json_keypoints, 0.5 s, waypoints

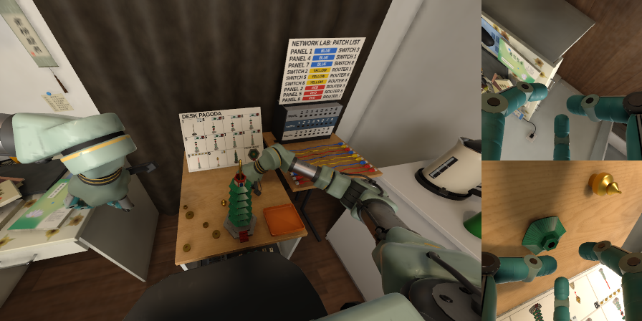R 578 -126 59, 31 50 -81, 43 68 59, 33, tips 0 -14 132, 26 15 147, -26 15 147. L 410 238 290, 32 46 -83, -46 -69 -56, 29, tips 0 14 133, 23 -13 147, -23 -13 147. Base. Camera 108 -21 613, 73 -18 -66, -24 -97 0
{"right": {"points": [539.9, -186.1, 155.9, 566.1, -144.5, 43.3, 588.9, -108.1, 74.5], "thumb": [0.0, -14.2, 132.4], "index": [25.6, 14.7, 146.5], "middle": [-26.0, 14.9, 147.1]}, "left": {"points": [371.8, 182.9, 389.0, 398.8, 221.4, 276.0, 421.1, 255.0, 303.1], "thumb": [0.0, 14.1, 132.8], "index": [22.8, -13.1, 146.7], "middle": [-22.9, -13.2, 146.8]}, "base": [0.0, 0.0, 0.000]}

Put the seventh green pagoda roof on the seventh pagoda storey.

{"right": {"points": [543.2, -180.3, 118.5, 569.3, -138.8, 5.8, 592.1, -102.3, 37.1], "index": [25.4, 14.7, 146.5], "middle": [-26.0, 14.5, 147.0]}, "left": {"points": [371.7, 182.8, 389.1, 398.8, 221.3, 276.2, 420.8, 254.6, 303.1], "thumb": [0.0, 13.5, 132.5], "index": [22.6, -12.6, 146.7], "middle": [-22.3, -12.6, 146.8]}, "base": [0.1, 0.0, 0.000]}
